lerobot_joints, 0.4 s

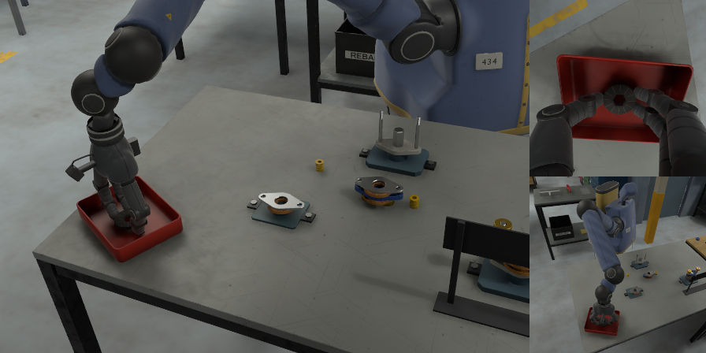R joints -12 135 -28 76 -58 52 -122, 518 -956 26, -1 0 -100, -89 -45 1, 47, tips 0 -34 177, 15 36 178, -15 35 178. Torso joints 371. Base. Camera 1474 -818 773, -80 10 -59, 19 98 -8
{"j1.pos": -12.3, "j2.pos": 134.7, "j3.pos": -27.8, "j4.pos": 75.9, "j5.pos": -57.8, "j6.pos": 51.9, "j7.pos": -121.7, "grip.pos": 31, "thumb_x.pos": 0.0, "thumb_y.pos": -34.2, "thumb_z.pos": 176.6, "index_x.pos": 15.2, "index_y.pos": 35.6, "index_z.pos": 178.3, "middle_x.pos": -15.2, "middle_y.pos": 35.0, "middle_z.pos": 178.3, "t1.pos": 370.6, "forward.pos": 0.0, "left.pos": 0.0, "turn_left.pos": 0.0}

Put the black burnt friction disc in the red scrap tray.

{"j1.pos": -12.2, "j2.pos": 134.3, "j3.pos": -27.8, "j4.pos": 76.0, "j5.pos": -57.7, "j6.pos": 52.0, "j7.pos": -121.5, "grip.pos": 47, "thumb_x.pos": 0.0, "thumb_y.pos": -48.6, "thumb_z.pos": 174.7, "index_x.pos": 15.2, "index_y.pos": 47.5, "index_z.pos": 176.1, "middle_x.pos": -15.2, "middle_y.pos": 46.9, "middle_z.pos": 176.2, "t1.pos": 369.7, "forward.pos": 0.0, "left.pos": 0.0, "turn_left.pos": 0.0}
